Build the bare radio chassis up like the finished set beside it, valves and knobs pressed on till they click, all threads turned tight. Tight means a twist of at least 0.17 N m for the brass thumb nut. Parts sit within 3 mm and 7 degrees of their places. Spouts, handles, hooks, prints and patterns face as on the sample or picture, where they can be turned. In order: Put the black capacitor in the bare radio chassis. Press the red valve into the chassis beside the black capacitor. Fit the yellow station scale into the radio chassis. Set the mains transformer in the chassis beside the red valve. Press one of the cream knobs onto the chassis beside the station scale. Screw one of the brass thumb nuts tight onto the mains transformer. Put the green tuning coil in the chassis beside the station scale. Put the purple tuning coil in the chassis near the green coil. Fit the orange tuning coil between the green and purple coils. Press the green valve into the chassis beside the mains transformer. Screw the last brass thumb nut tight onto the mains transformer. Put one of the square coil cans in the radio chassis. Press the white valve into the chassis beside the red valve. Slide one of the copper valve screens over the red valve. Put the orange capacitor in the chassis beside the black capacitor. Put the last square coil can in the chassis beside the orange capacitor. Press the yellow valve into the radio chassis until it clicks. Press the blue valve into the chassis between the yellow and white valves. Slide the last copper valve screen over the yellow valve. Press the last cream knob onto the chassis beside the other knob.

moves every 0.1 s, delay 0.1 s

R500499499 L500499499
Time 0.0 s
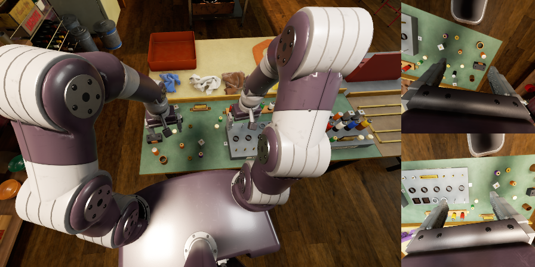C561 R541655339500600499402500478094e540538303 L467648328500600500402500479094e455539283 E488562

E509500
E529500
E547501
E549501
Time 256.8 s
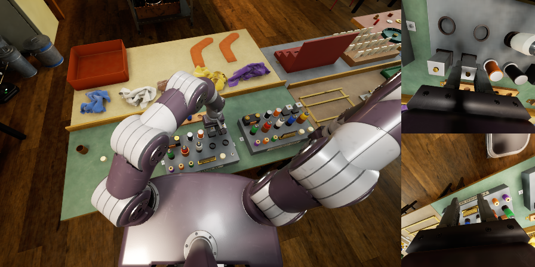C562 R611663315500600500400500499041e580549290 L515693355500600501403500474030e491582321 E500562

hold
L498511498
L498506498
L498503498
L498500498500500500511
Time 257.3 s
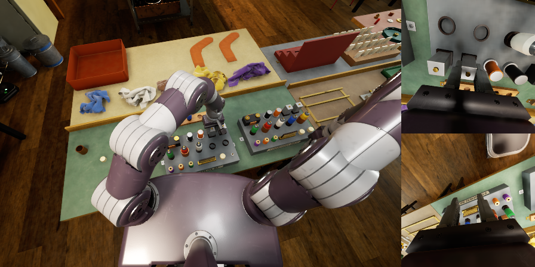C562 R611663314500600500400500499041e580549289 L514693354500600501403500474030e490581319 E500562

hold
L499499499
hold
hold
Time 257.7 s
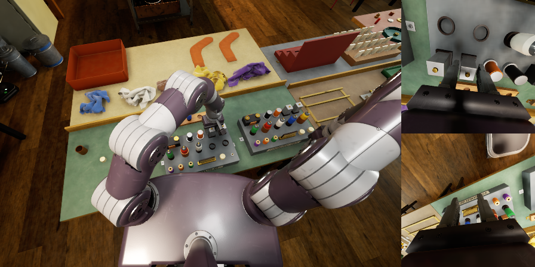C562 R611663314500600500400500499041e579549289 L514693353500600501403500474041e490581319 E500562

hold
L499490499
L498480500
L495475501500502500500
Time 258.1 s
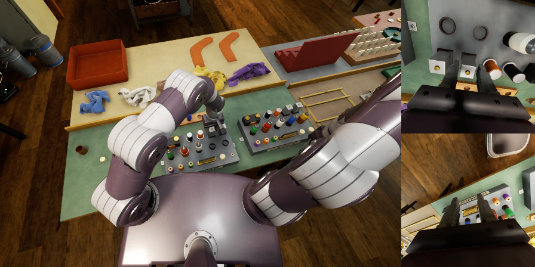C562 R611663314500600500400500499041e579549289 L514689353500600501403500474041e489578318 E500562

L491476503500504500509
L485484508500506500500
L479493511499509501500
L472500515499513501500
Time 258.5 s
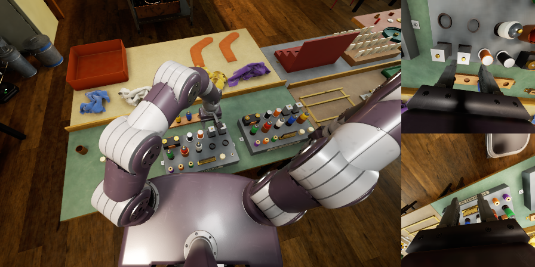C562 R611663314500600500400500499041e579549289 L508682357500600500401500484050e485573318 E500562

L466504518500516500500
L463505520500517500500
L463505520500517501500
L463505520501517501500
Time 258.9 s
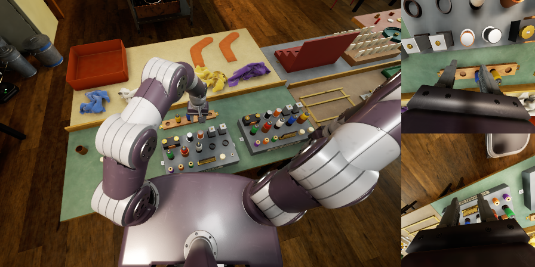C562 R611663314500600500400500499041e580549289 L493684366500600500400500509050e476575324 E500562

L462505520501517500500
L462504521500517500500
L463505520500517501500
L467504518501515501500
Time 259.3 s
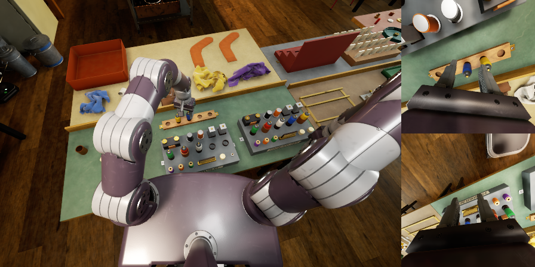C562 R611663314500600500400500499041e580549289 L477687375500600500406500535050e467579329 E500562

L473503515501513500500
L480502510500510500500
L486501507500506500500
L493500504501503501500
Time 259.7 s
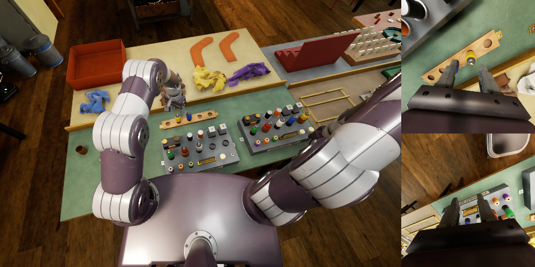C562 R611663314500600500400500499041e580549289 L468688380500600500413500549050e461582332 E500562

L497500500
hold
hold
L500510499500500499500
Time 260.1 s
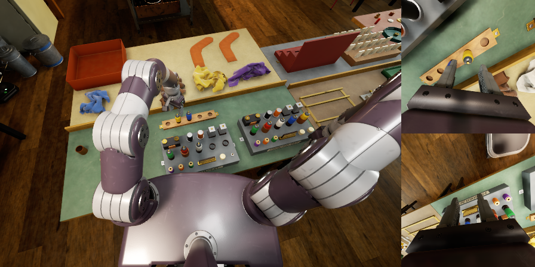C562 R611663314500600500400500499041e580549289 L468688381499600500413499549050e461582332 E500562

L500521499
L499528499
L499530499
L499526499
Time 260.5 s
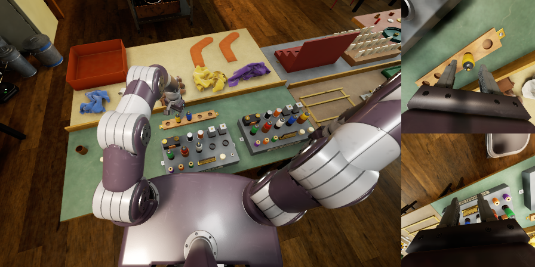C562 R611663314500600500400500499041e580549289 L468700381500600500413500550050e461592335 E500562

L499518499
L499508499
hold
hold
